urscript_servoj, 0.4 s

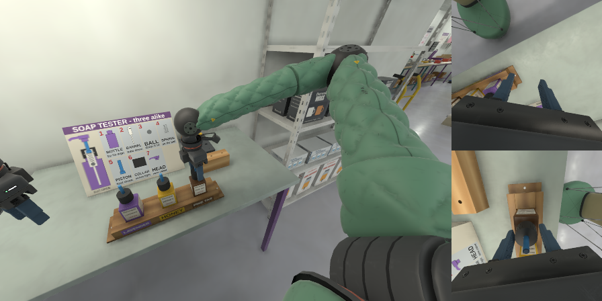R joints 117 44 -115 131 -79 73 161, 567 -123 139, 0 0 -100, -99 -17 0, 50. L joints 102 69 -88 137 -77 96 -149, 519 284 212, 0 0 -100, 61 79 0, 51. Torso joints 625. Base. Camera 140 -37 541, 73 -36 -58, -44 -90 0
servoj([2.0390, 0.7663, -2.0088, 2.2801, -1.3858, 1.2827, 2.8138]) # right
rq_move(139) # right
servoj([1.7789, 1.1956, -1.5288, 2.3839, -1.3488, 1.6735, -2.6004]) # left
rq_move(138) # left
set_torso([0.625])
set_base([0.000, 0.000, 0.0000])

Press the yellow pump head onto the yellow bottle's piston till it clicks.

servoj([2.0944, 0.7762, -1.9638, 2.2614, -1.2971, 1.3365, 2.7480]) # right
set_base([0.000, 0.000, 0.0002])
